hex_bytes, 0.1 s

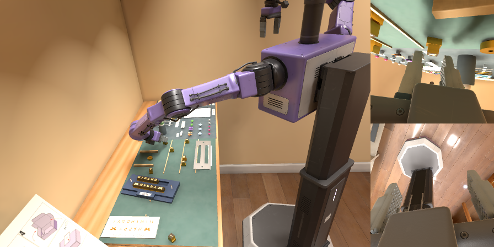R 414 231 1244, 0 100 0, 83 0 55, 94. L -199 674 1019, 40 69 61, -83 0 55, 28. Base. Camera 729, -6 50 86, 99 11 0

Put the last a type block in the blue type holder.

8008008008008008000007FB7F880480B8DC7F2B3E800800800
